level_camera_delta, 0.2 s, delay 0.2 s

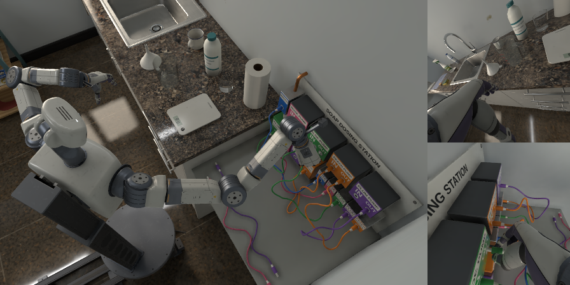R 361 1145 587, 40 83 39, 31 29 -91, 2, tips 13 34 125, 16 58 126, 7 45 63, -10 42 56, -22 42 51. L -526 1104 903, 0 100 0, -46 0 -89, 96, tips 15 12 123, 21 -106 124, 4 -106 125, -13 -107 122, -28 -104 102. Base. Camera 1375, -4 87 50, 100 4 0

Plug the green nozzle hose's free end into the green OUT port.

R505499508500500500498t506528488i505471486m500499500r500501500l500500500 L500500500 B500500500
